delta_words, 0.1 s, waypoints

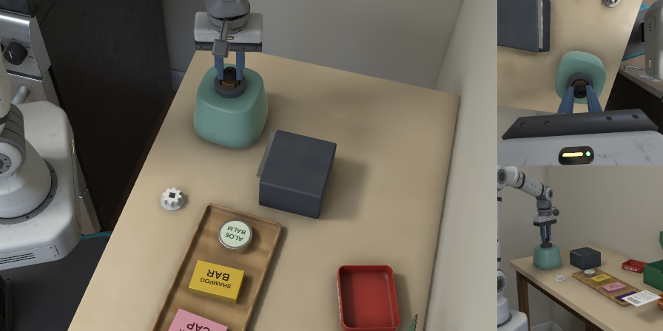R -28 937 859, 0 100 0, -100 0 3, 23. Camera 1077, 0 82 57, 100 0 0

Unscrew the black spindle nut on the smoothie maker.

R right 1 up 1 near 1 ccw 42 close 22
